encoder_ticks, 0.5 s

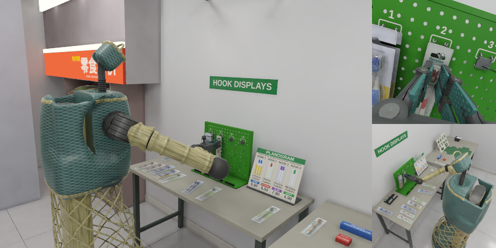R joints 62 40 96 110 -29 64 97, 872 -76 238, 100 9 3, 9 -100 -2, 15. Torso joints 694. Base. Camera -499 -1481 798, 59 78 -21, 80 -60 2
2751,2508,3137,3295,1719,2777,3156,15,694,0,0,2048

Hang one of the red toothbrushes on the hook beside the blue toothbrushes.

2752,2502,3137,3285,1716,2776,3159,12,694,0,0,2048
